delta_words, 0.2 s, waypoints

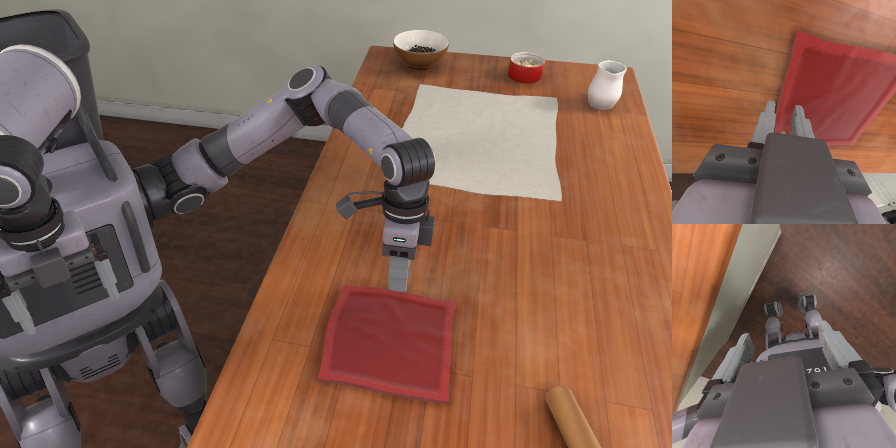R -351 565 502, 0 100 0, -85 0 -52, 94. L 90 686 660, -2 99 -11, -22 -11 -97, 26. Camera 1790, -1 65 76, 100 2 0

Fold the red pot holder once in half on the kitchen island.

L down 7 away 1 ccw 1
